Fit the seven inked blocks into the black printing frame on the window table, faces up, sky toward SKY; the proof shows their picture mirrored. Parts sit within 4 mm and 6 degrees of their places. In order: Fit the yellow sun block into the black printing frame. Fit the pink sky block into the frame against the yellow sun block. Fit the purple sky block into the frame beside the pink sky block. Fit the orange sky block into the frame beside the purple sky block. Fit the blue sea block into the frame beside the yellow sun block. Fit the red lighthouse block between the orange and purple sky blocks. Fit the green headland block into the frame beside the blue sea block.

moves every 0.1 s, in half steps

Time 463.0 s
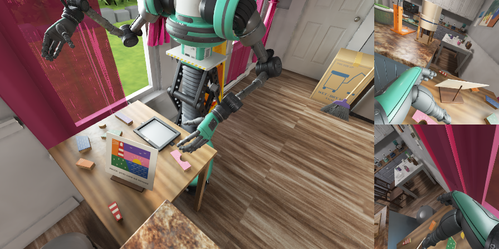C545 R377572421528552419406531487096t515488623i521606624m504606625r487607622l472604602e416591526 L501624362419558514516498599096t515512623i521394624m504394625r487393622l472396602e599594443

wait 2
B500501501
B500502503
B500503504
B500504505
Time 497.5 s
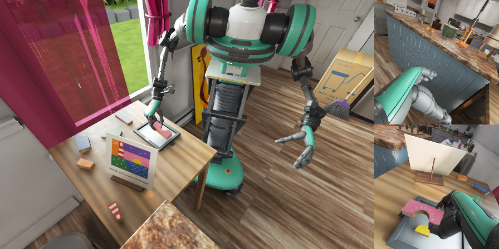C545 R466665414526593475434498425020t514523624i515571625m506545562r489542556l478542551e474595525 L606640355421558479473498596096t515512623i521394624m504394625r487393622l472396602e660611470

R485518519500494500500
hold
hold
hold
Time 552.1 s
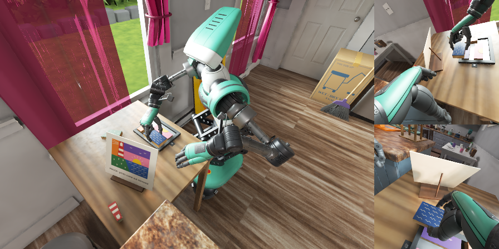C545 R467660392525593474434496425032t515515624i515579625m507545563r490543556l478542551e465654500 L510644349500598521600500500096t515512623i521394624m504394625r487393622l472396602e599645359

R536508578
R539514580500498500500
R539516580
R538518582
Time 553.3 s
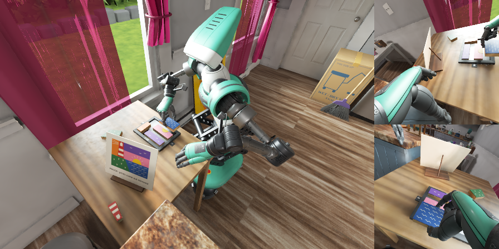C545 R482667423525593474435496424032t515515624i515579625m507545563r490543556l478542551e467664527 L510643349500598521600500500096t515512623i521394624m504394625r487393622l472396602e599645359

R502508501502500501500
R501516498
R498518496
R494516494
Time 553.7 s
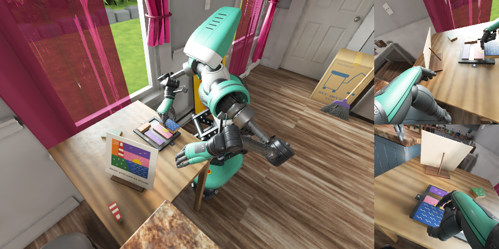C545 R482670422525594475435497424032t515515624i515579625m507545563r490543556l478542551e467665527 L510643349500598521600500500096t515512623i521394624m504394625r487393622l472396602e599645359

R486510484
R481502474
R478500471e491490480
R482500476
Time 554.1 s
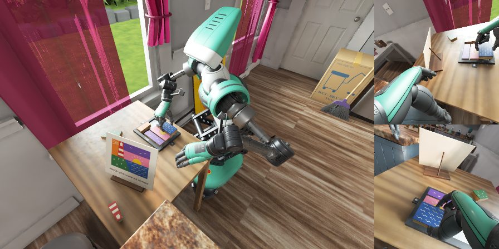C545 R478671417525594475435497424032t515515624i515579625m507545563r490543556l478542551e467665524 L511644349500598521600500500096t515512623i521394624m504394625r487393622l472396602e599645359

R489502488
R498504496
R500504500
R500502500
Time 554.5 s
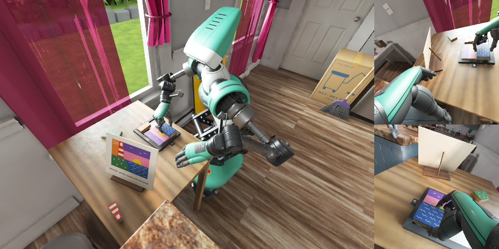C545 R477672416525594475435497424032t515515624i515579625m507545563r490543556l478542551e467665524 L511643349500598521600500500096t515512623i521394624m504394625r487393622l472396602e599645359

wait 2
Rt501515498i502485498
Rt500506500i500494500
Rt500499500i500501500
Rt500499500i500501500
Rt500498500i500502500
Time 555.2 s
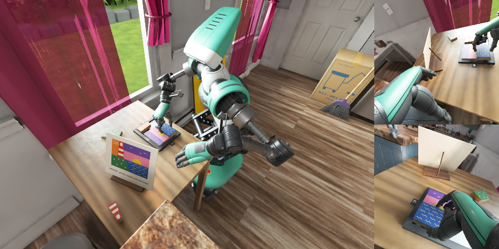C545 R477672416525594475435496424034t515513625i515581626m507545563r490543556l478542551e467665524 L510643349500598521600500500096t515512623i521394624m504394625r487393622l472396602e599645359

Rt500498500i500502500
Rt500494500i500505500m500499503r500499502l500499501
Rt500491500i500508500m500499507r501497503l501498505
Rt500493500i500506500m500498507r500498506l500499504
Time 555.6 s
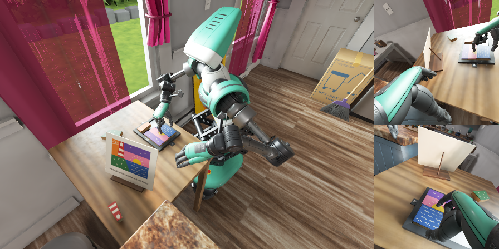C545 R477672416525594474435496424044t515506625i515588626m507544568r490541558l478540554e467665524 L510643349500598521600500500096t515512623i521394624m504394625r487393622l472396602e599645359

Rm500499507r500499504l501498504
Rm500500505l501499504
Rr500500502l501499504
Rr500500502
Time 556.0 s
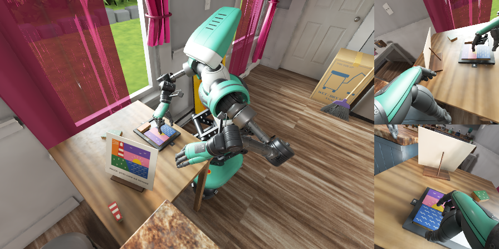C545 R477672416525594475435496424047t515504625i515589626m507544574r490540563l479539559e467665524 L510643349500598521600500500096t515512623i521394624m504394625r487393622l472396602e599645359

Rr500500502
Rr500500502
Rr500500502
Rr500500502 Li499500500m500505500r500501500
Li497500500m500529496r500518501l500505503
Li496500500m501553477r501548490l503533506
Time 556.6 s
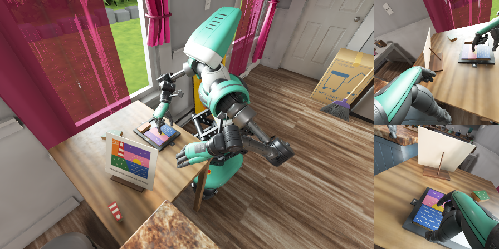C545 R477672416525594475435496424047t515504625i515589626m507544574r490540566l479539559e467665524 L510643349500598521600500500093t515512623i519394624m504414623r488405623l472399604e599645359

Li495500500m502552460r502562461l507560489
Lm502530456r502543450l507557460
Lm501510472r501517459l502529455
Lm500501489l500504472
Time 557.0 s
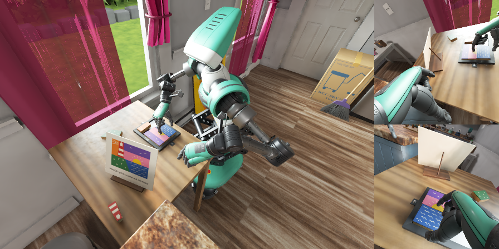C545 R477672416525594475435496424047t515504625i515589626m507544574r490540566l479539559e467665524 L511643349500598521600500500072t515512623i515395624m506456576r490460571l478462566e599645359

Lm500501497r501500494l500498489
Lr501500498
R502492501 L498496499497504501500t500496501i500506502r500500498l501500497
R502472501 L493490493493514500500
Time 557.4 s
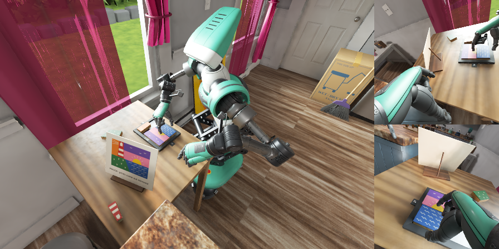C545 R477671416525594475435497424047t515504625i515589626m507544574r490540566l479539559e467665524 L510643348500598520600500497068t515510624i515398625m506457575r490460567l478461560e599645359

R490456501503496502500 L485486486488522500500t500496501
R464454501509490508500 L479486481486526500500t500496501i500503501m500500499
R435460501514484516500 L478486479484526502500t500491502i500508502m500500498r500499498l500500499
R412468503514480519500 L477486476486526503500t500497501i500501500m500500499r500499500l501500500
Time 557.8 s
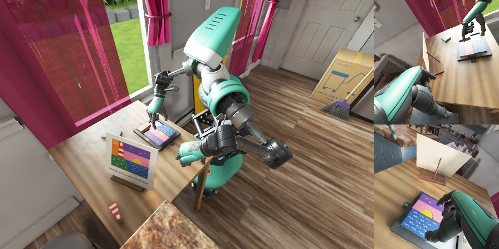C545 R467662417519597483442497419047t515504625i515589626m507544574r490540566l479539559e463657520 L506640344502600509598500479058t515503625i515405627m506457573r490460565l479461559e593641354

R400478504514478519500 L477486476486524503500t500492501i500506501m500500499r500500499l500500499
R394484505514478519500 L476486478485524505500t500485502i500513502m500500497r500500497l500500497
R392488504513480520500 L477488476485526505500t501475501i501522501l501500497
R393490507512480522500 L477488476487526506500t501481500i501515500m500500497r500500497
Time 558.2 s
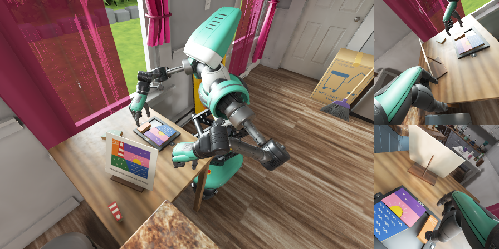C545 R444659418507600495455499411047t515504625i515589626m507544574r490540566l479539559e459649519 L501637338500600499592499461029t516484627i516424629m506457570r490460563l479461556e587637349

R393490507512480522500 L479488477487526506500t500491500i500507500m500500497r500500497l501499498
R393490507509480523500 L479488477486526507500t499506498i499492497m500500502r500500502l500500502
R394492505509480523500e493462486 L477488476486524507500t499513498i499487497m500499504r500500502l500500502
R394492505508480524500 L477490476487524509500t499517498i499483497
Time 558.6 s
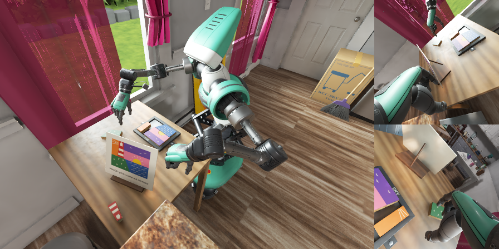C545 R421658420492600503469500405047t515504625i515589626m507544574r490540566l479539559e457641516 L496635333494599489583499445037t515488625i515418626m506456572r490460564l479460557e582634347

R393494507508480524500 L481492478487526509500t500518499i500482499m500500503r500500502l500500502
R393500507508480524500 L486496481489526510500t500515499i500486499r500500502
R403508506505480525500 L490500486490522508500i500492500r500500502
R427518506505478525500
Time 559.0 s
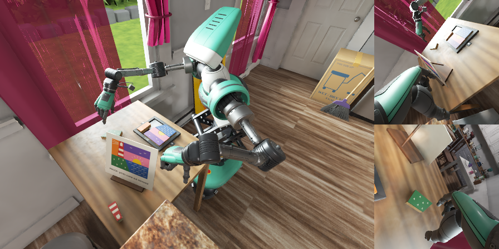C545 R401658421477597506482501402047t515504625i515589626m507544574r490540566l479539559e457635509 L493634329487598484574499432061t515505624i515401625m506456574r490460566l479461559e579632345

R453520503505482522500
R477512502 L502498501500500500500
R494504501500498504500
hold
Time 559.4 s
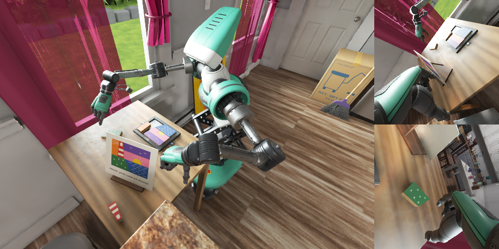C545 R394661422468594505490502401047t515504625i515589626m507544574r490540566l479539559e457636508 L493634329486598484573499431063t515506624i515400626m506456574r490460566l479461559e578632345

hold
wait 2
Le493512500
L499500502e487522499
Le485520497
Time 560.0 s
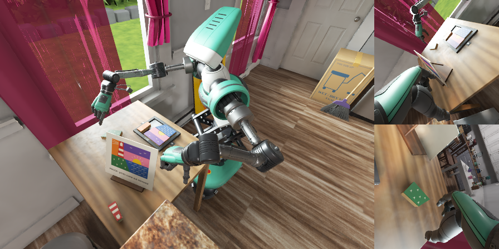C545 R394661422467594505490502401047t515504625i515589626m507544574r490540566l479539559e458636508 L493634329486598484573499431063t515506624i515400626m506456574r490460566l479461559e577634345

Le485516497
Le487516499
Le484520499
Le479524499
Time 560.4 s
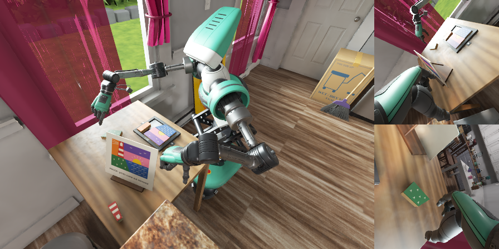C545 R394661422467594505490502401047t515504625i515589626m507544574r490540566l479539559e457636508 L493635329486598484573499432063t515506624i515400626m506456574r490460566l479461559e574638344

Le479522499
L499500502e479520499
Le478522500
Le476524501
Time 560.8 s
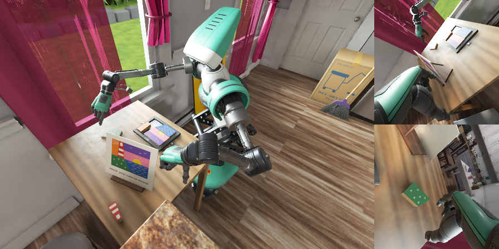C545 R394661422468594505490502401047t515504625i515589626m507544574r490540566l479539559e457636508 L493635329487598484573499432063t515506624i515400626m506456574r490460566l479461559e569642344

L500498500e468524501
L500500500500502500500e466528502
Le462528504
L499498502e459526504
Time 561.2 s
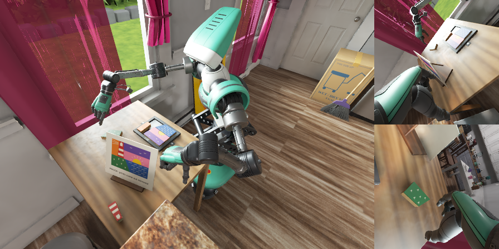C545 R394661422468594505490502401047t515504625i515589626m507544574r490540566l479539559e457636508 L493635329486598484572499431063t515506624i515400626m506456574r490460566l479461559e562648345

L499496502e472516503
Le487508501
hold
hold
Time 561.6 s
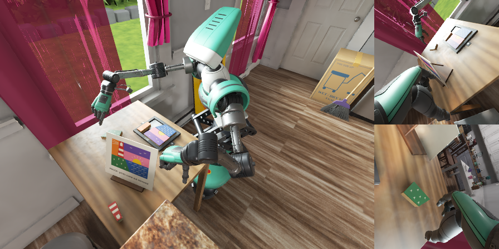C545 R394661422467594505490502401047t515504625i515589626m507544574r490540566l479539559e457636508 L493635329486598484573499431063t515506624i515400626m506456574r490460566l479461559e558650345

hold
L466498486499502502500e509466489
L436498473
L435498472
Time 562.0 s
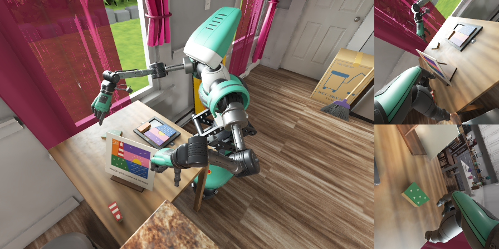C545 R394661422467594505490502401047t515504625i515589626m507544574r490540566l479539559e457636508 L484634326486598484572499430063t515506624i515400626m506456574r490460566l479461559e560644343

L446500477499502502500
L453500481
L455500481e484462495
L449504476e446500499
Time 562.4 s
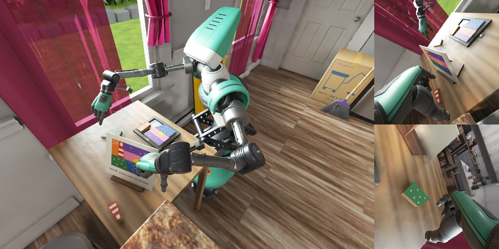C545 R394661422467594505490502401047t515504625i515589626m507544574r490540566l479539559e457636508 L475635321486598484571499430063t515506624i515400626m506456574r490460566l479461559e559632341

L427510472498502503500
L410516470498504503500
L400526471496504502500
L399536473496504502500
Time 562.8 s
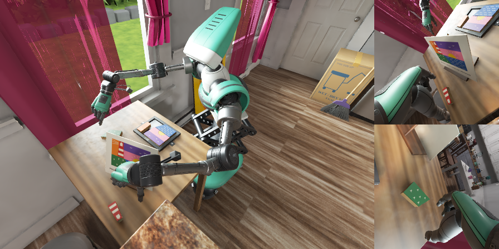C545 R394661422467594505490502401047t515504625i515589626m507544574r490540566l479539559e457636508 L456640315484597484570499428063t515506624i515400626m506456574r490460566l479461559e537635343

L405552474
L415566476496502502500
L432584480496502502500
L450594482496504502500
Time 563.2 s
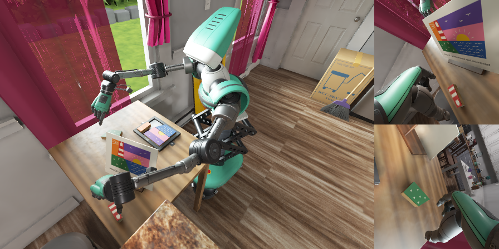C545 R394661422467594505490502401047t515504625i515589626m507544574r490540566l479539559e457636508 L439655311483597483568499427063t515506624i515400626m506456574r490460566l479461559e521633350

L466586486
L480566490498502503500
L492536495
L499514497
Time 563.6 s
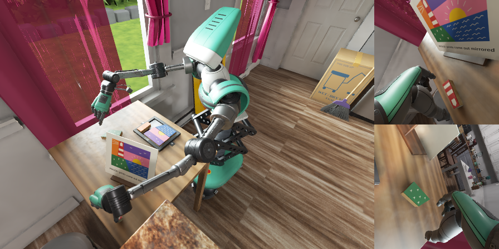C545 R394661422467594505490502401047t515504625i515589626m507544574r490540566l479539559e457636508 L435666309482597482567499426063t515506624i515400626m506456574r490460566l479461559e517635352

hold
hold
hold
hold
L511522502500504500500
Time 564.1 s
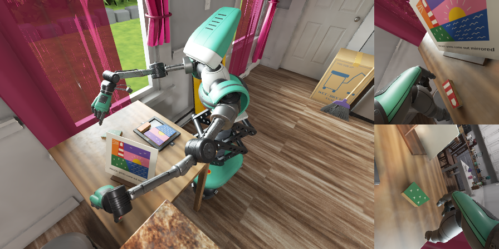C545 R394661422468594505490502401047t515504625i515589626m507544574r490540566l479539559e457636508 L436667309481597482567499425063t515506624i515400626m506456574r490460566l479461559e517635352

L517544504500506500500
L513550501
L504540500
L502524501
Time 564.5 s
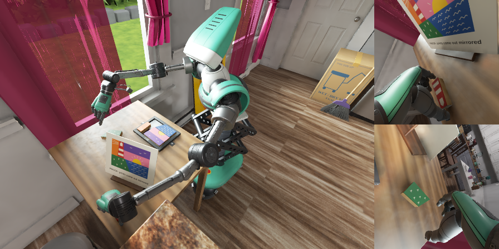C545 R394661422468594505490502401047t515504625i515589626m507544574r490540566l479539559e457636508 L438676309481597482565499424063t515506624i515400626m506456574r490460566l479461559e520641351

hold
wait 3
Lt500496500
Lt500491500i500506500
Lt500487500i500509500
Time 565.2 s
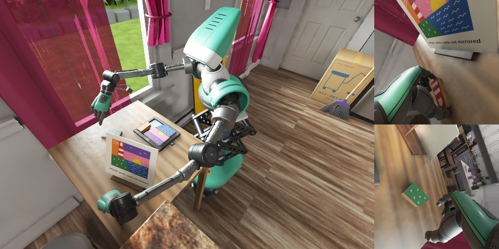C545 R394661422468594505490502401047t515504625i515589626m507544574r490540566l479539559e457636508 L438677309481597482565499424057t515502624i515403626m506456574r490460566l479461559e520641351

Lt500495500i500509499
Lt500495500i500508499
Lt500494501i500502501m500500499r500500499
Lt500485500i500507501m500500497r500500497l500500498
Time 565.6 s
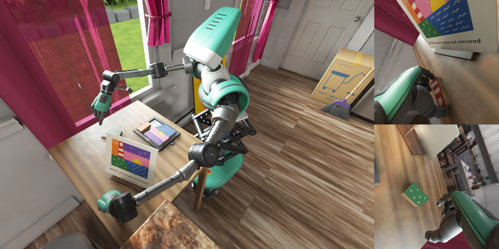C545 R394661422468594505490502401047t515504625i515589626m507544574r490540566l479539559e457636508 L438677309481597482565499424047t515495625i515409626m506456574r490460566l479461559e520641351

Lt501480499i501514501
Lt501484499i501517501m500500497r500500497l501500497
Lt501484499i502519500m500500497r500500497
Li501519500m500500497l501499498
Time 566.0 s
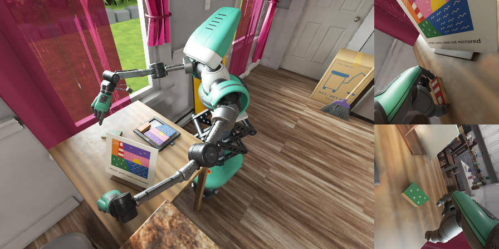C545 R394661422467594505490502401047t515504625i515589626m507544574r490540566l479539559e457636508 L438676309481597482565499424045t515492625i515409626m506456570r490460562l479460556e520641351

Lm500500497r500500497l500499498
Lt500483499m500500497l500500498
Li501517500m500500497r500499497l500500498
L500492500
L502478501500502500500m500500497r500499498l500499498
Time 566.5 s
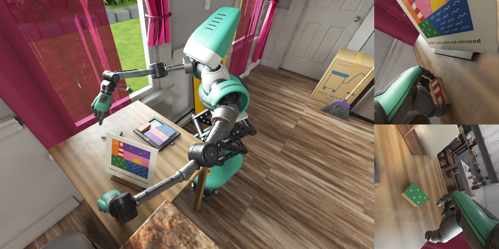C545 R394661422468594505490502401047t515504625i515589626m507544574r490540566l479539559e457636508 L438676309481597482565499424045t515493625i515409626m506456566r490459558l479460553e520641351

L502452504500512500500
L505426508497520501500
R502498501 L510404518495524504500t501483499m500499499r499499499l500499499
L516394527496526507500
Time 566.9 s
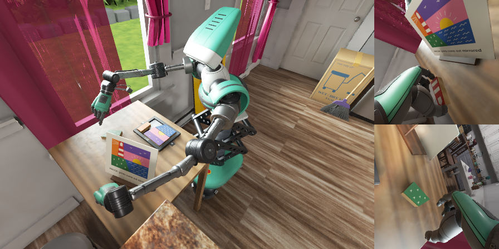C545 R394661422468594505490502401047t515504625i515589626m507544574r490540566l479539559e457636508 L438662311478596483555498417045t515493625i515409626m506456563r490459557l478459552e518634351

L522394536497526508500e514474490
L524398544496526507500r500498499
L526404555496526507500
L525408564497526508500
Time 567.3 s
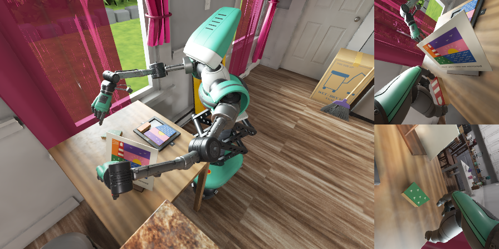C545 R394661422468594505490502401047t515504625i515589626m507544574r490540566l479539559e457636508 L443641320469594485538498408046t515493625i515409626m506455563r490457556l478458551e520630349

L525418571500524507500e518488490
L525426580500524504500e528480487
L524434589501526503500e526478489
L521444597501526503500e520482491
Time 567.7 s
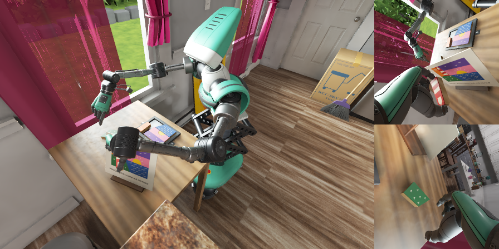C545 R395661422468594505490502401047t515504625i515589626m507544574r490540566l479539559e457636508 L448624336463592489521497402046t515493625i515409626m506455563r490457556l478458551e525627347

L519456603502526501500e513488494
L519468607503526499500e504496498
L515484610504526498500e503500499
L513498613502526497500e500500500
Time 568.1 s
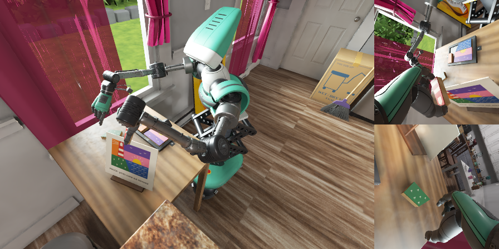C545 R395661422468594505490502401047t515504625i515589626m507544574r490540566l479539559e457636508 L451617359461592497503497400046t515493625i515409626m506455563r490457556l478458551e527625346

L511514612503526495500
L511528609502526494500
L507540607503526492500
L507548604501526491500
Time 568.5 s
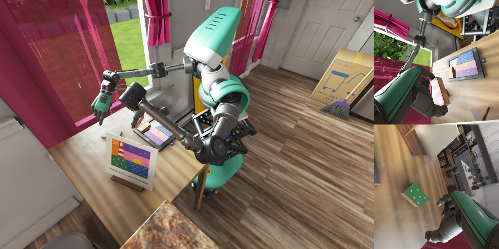C545 R394661422468594505490502401047t515504625i515589626m507544574r490540566l479539559e457636508 L453622382465594503484498401046t515493625i515409626m506455563r490457556l478458551e524629347

L507556600501526491500
L508560595499526490500e476524515
L508566591499526490500
L507570585498526492500
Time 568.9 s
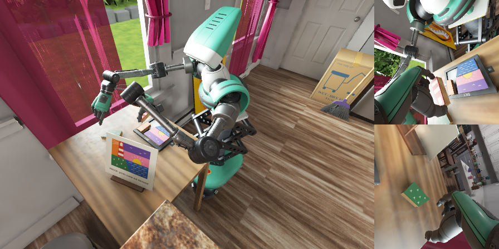C545 R394661422467594505490502401047t515504625i515589626m507544574r490540566l479539559e458635508 L455635402473596508465498406046t515493625i515409626m506455563r490457556l478458551e519634351

L507578581499526494500
L508582576499526497500
L507588566501524498500
L507590552502524501500e490536515
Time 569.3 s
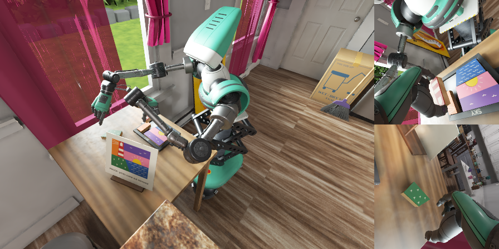C545 R394661422468594505490502401047t515504625i515589626m507544574r490540566l479539559e458636508 L456653418478597512449499414046t515493625i515409626m506455563r490457556l478458551e514642356

L504582531502526501500e495530511
L501564513500524500500
L501534503500514500500
L502512501
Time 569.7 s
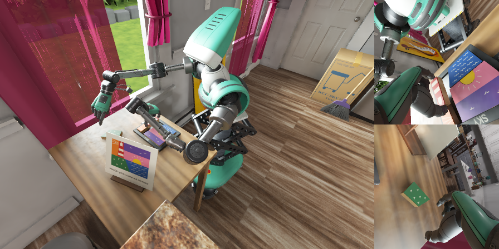C545 R394661422468594505490502401047t515504625i515589626m507544574r490540566l479539559e457636508 L457667423480597515436499423046t515493625i515409626m506455563r490457556l478458551e513647358

hold
hold
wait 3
Lt502483499
L500498500
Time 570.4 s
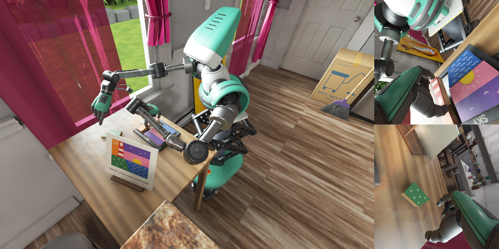C545 R394661422468594505490502401047t515504625i515589626m507544574r490540566l479539559e457636508 L457667423479597515436499423046t515493625i515409626m506455563r490457556l478458551e513647358

hold
L500498500
hold
L500502500501500503500
L498508499502500504500
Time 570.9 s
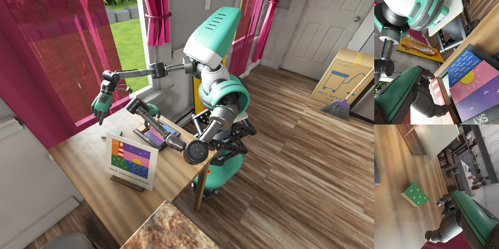C545 R394661422468594505490502401047t515504625i515589626m507544574r490540566l479539559e457636508 L456667423479596516436498423046t516493625i515409626m506455563r490457556l478458551e513647358

L497516498502500504500
L497520498
L494518491
L482508479
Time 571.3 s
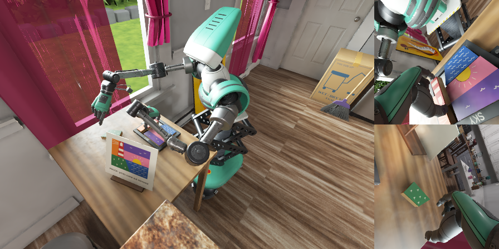C545 R394661422468594505490502401047t515504625i515589626m507544574r490540566l479539559e457636508 L456670422477596517436498423046t516493625i515409626m506455563r490457556l478458551e514649357

L475502472
L477500473
L484506480
L492514490
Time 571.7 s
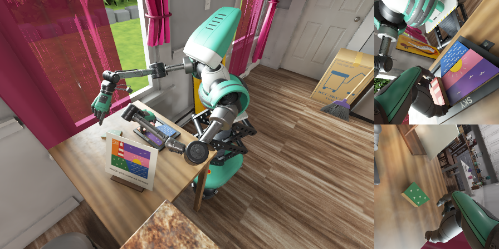C545 R394661422467594505490502401047t515504625i515589626m507544574r490540566l479539559e457636508 L451672416477596517436498423046t516493625i515409626m506455563r490457556l478458551e513649358

L498516496
hold
L498502499
hold
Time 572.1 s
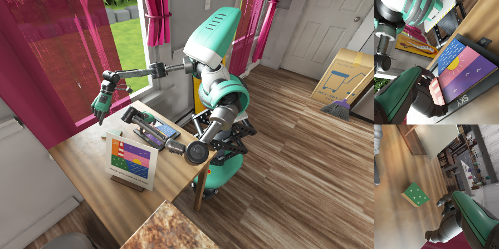C545 R394661422468594505490502401047t515504625i515589626m507544574r490540566l479539559e457636508 L450674416477596517436498423046t516493625i515409626m506455563r490457556l478458551e514649358

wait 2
Lt500491500i500509501
Lt500499500i500500501
Lt500501500i500499500
Lt500502500i500499500
